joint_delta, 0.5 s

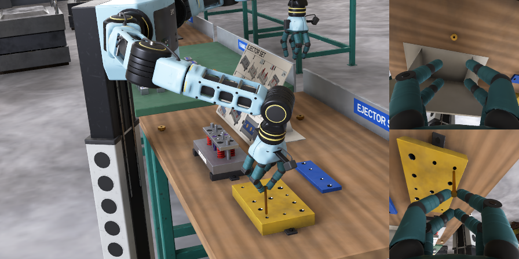R joints 83 60 -102 64 -71 86 -46, 468 -417 940, -25 23 -94, -68 -73 0, 6, tips 19 -11 130, 19 11 131, -19 6 128, -19 -6 128. L joints 99 70 -96 98 -82 94 -22, 459 357 1071, -7 -5 -100, 65 -76 0, 36, tips 19 26 131, 19 -26 131, -19 -26 131, -19 26 131. Torso joints 777. Base. Camera 702 -1615 1521, -29 90 -34, 96 28 -8

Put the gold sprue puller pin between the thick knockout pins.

R579547502855442569517494t500509496i500485492m500490495r500509495 L498499499499499498499499t500500501i500500500m500500500r500500500 T502 B500500500
